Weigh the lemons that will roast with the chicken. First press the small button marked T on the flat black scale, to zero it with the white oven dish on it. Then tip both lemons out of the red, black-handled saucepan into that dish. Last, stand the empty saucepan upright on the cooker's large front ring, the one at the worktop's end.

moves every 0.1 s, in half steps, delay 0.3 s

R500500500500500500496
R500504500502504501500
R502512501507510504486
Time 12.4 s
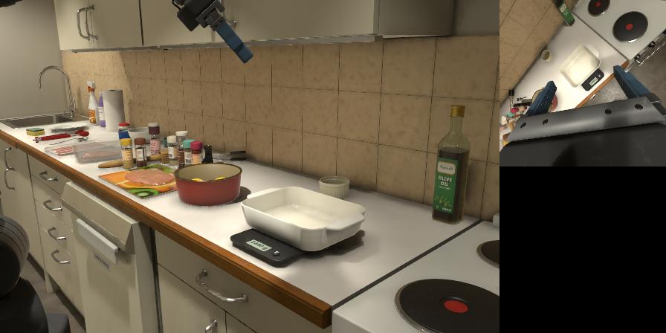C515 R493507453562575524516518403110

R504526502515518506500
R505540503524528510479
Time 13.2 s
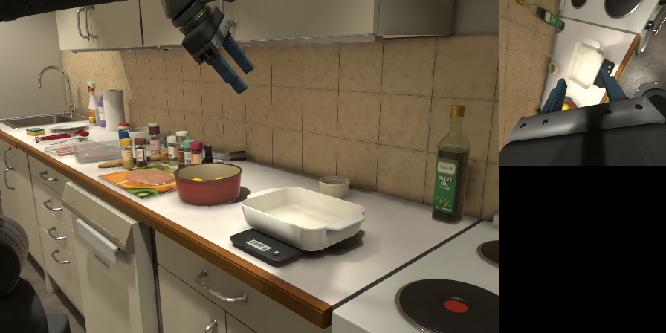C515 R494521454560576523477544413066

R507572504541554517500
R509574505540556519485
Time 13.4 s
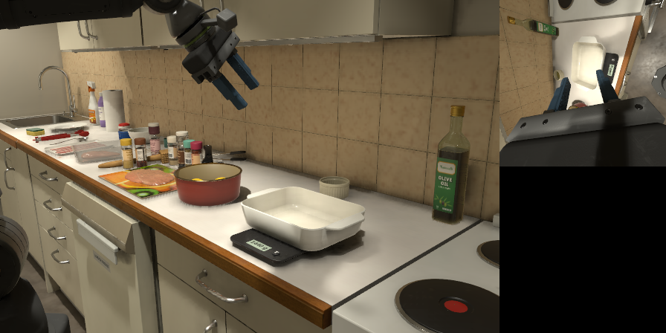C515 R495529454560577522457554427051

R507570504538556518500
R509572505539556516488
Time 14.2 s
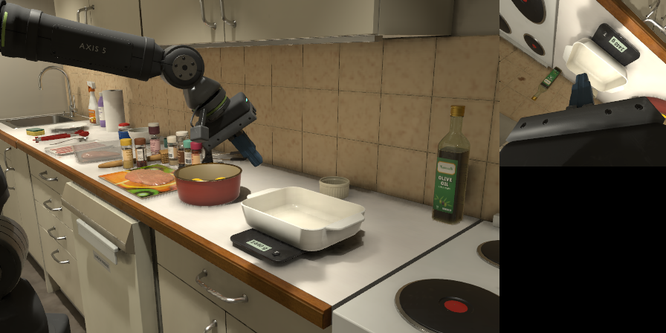C515 R499561456557580520418553521000

R508572506539556516500
R507572504537558515500
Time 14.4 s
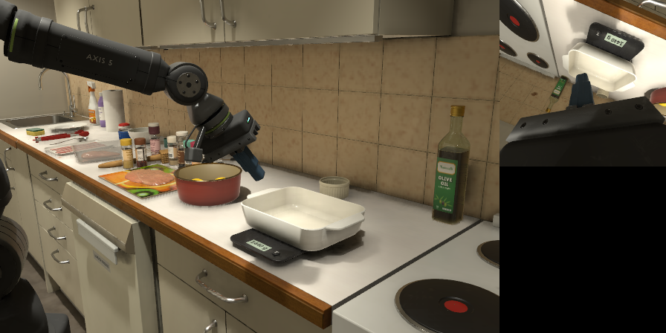C515 R500568457556580520422543545000

R507568504534554513500
R505558503529546513500
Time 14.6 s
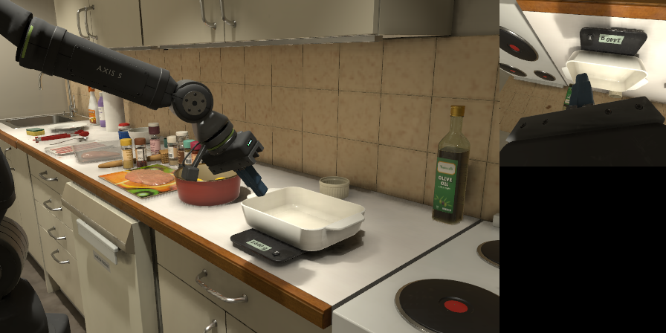C515 R501577457555581519431530566000

R504542505524534510500
R504530502515524506500
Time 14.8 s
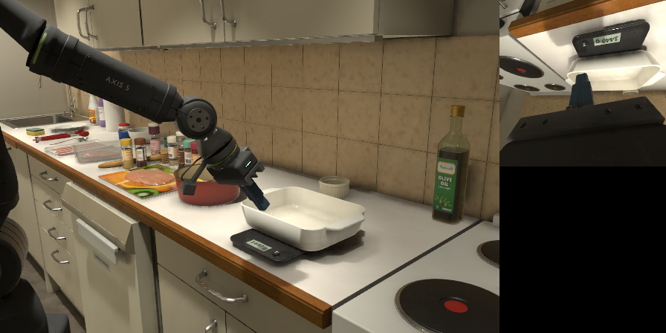C515 R502584458554582519446517583000

R500516500508512502500
R500506500504504502500
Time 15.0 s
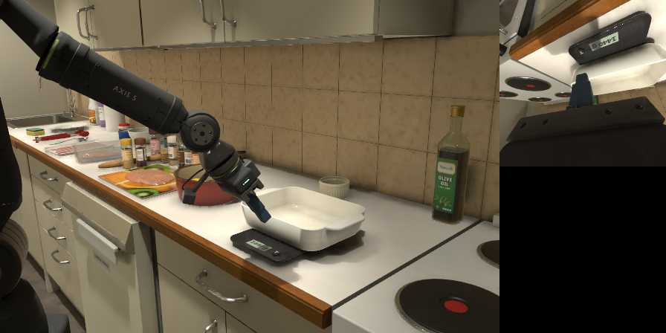C515 R502589458554582518457508590000

R500500500
hold
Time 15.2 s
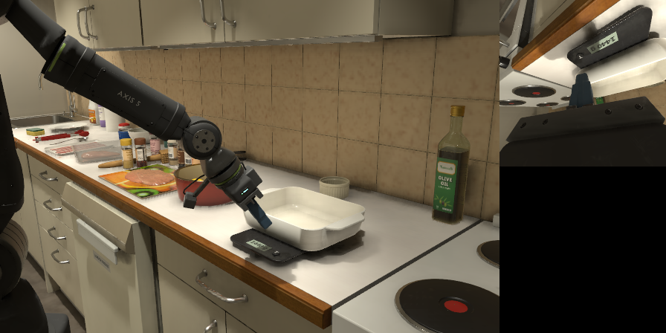C515 R503593458553583518466501594000

hold
R505506503
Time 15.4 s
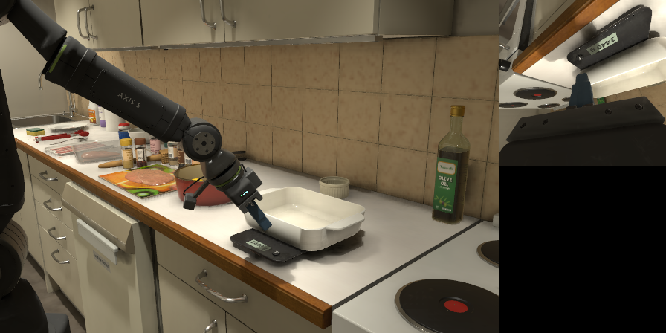C515 R503593458553583519467499594000

R513516505
R521532507
R526548507
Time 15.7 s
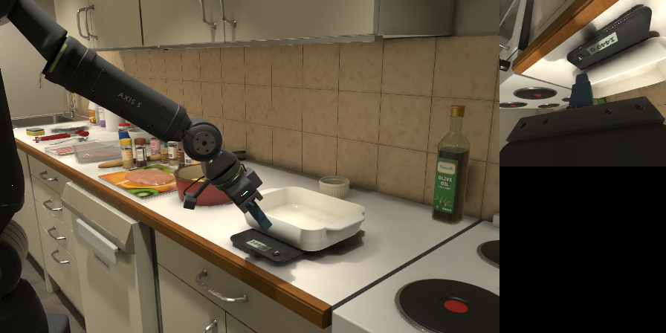C515 R503593458553583519467500594000

R521554507
R513550505
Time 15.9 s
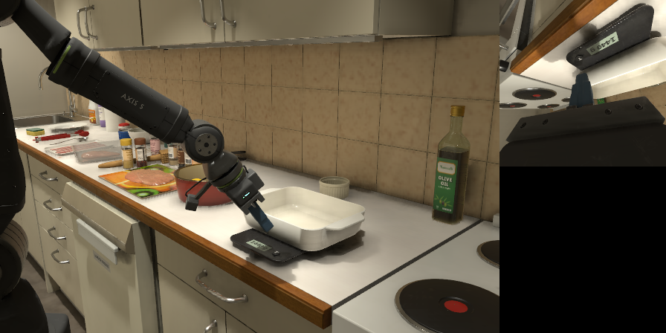C515 R504595459553583519467500594000

R504536500
R500522500
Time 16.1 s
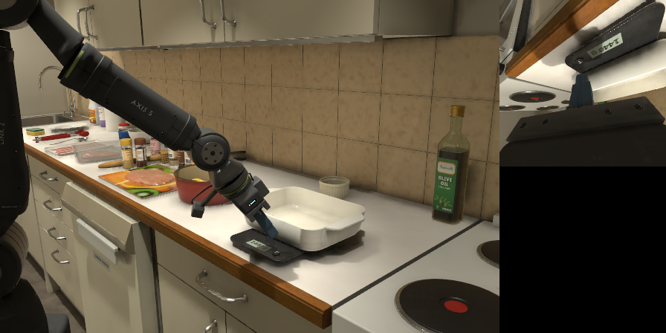C515 R506598459553583519467500594000

R500510500
R500508500
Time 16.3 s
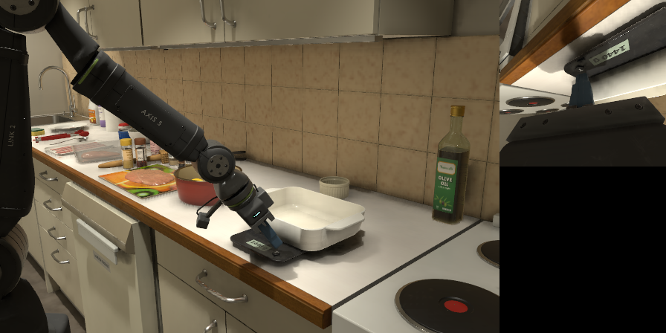C515 R508604460553583519467500594000

hold
hold
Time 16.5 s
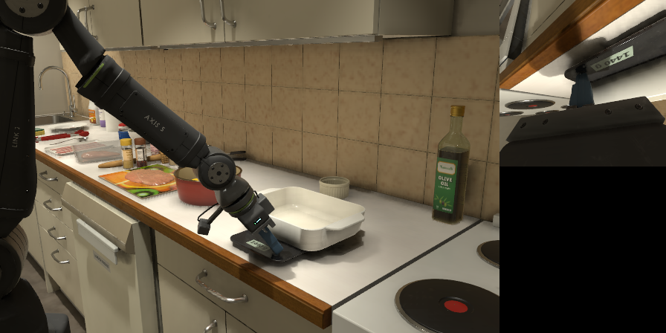C515 R508607460553582519467500594000

R498498499
R494484499
R489458499
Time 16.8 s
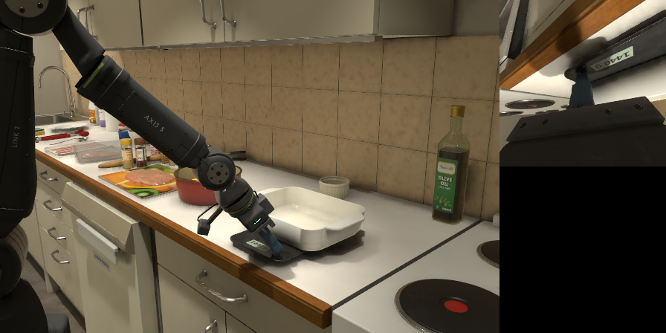C515 R508607460553582519467500594000

R486436501500500500510
R478422511500498500506
